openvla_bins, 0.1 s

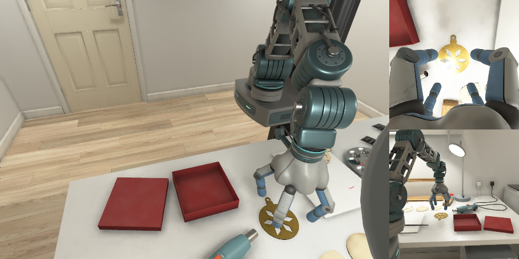R 216 173 522, 1 80 60, 81 34 -47, 95, tips 0 -56 157, 57 0 157, 0 57 158, -57 0 158. Camera 1287, -1 -80 -59

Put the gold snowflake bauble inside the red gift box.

129 128 128 128 128 128 150 128 128 128 128 128 128 128 128 128 128 128 128
